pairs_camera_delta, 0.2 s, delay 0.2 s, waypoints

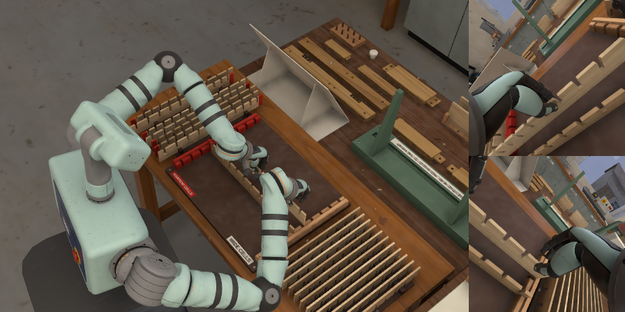R 178 130 1772, 0 62 78, 80 -47 38, 19, tips 12 24 105, 18 55 105, 3 55 105. L 75 40 1879, 2 64 77, -77 50 -39, 2, tips 13 -32 104, 18 -45 106, 4 -46 105. Base. Camera 1585, 0 -62 -78

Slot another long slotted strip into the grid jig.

R: position x=+1 y=+6 z=+8 rotation rx=+0.4 ry=+0.3 rz=+0.3 grip=+1 thumb thumb_x=+0 thumb_y=+0 thumb_z=+0 index index_x=+0 index_y=+0 index_z=+0 middle middle_x=+0 middle_y=+0 middle_z=+0 | L: position x=+0 y=+0 z=+2 rotation rx=-0.2 ry=+0.6 rz=+0.1 grip=-2 thumb thumb_x=+1 thumb_y=-10 thumb_z=-3 index index_x=-1 index_y=+8 index_z=-3 middle middle_x=+0 middle_y=+3 middle_z=-1 | base forward=+0 left=+0 turn_left=+0.1
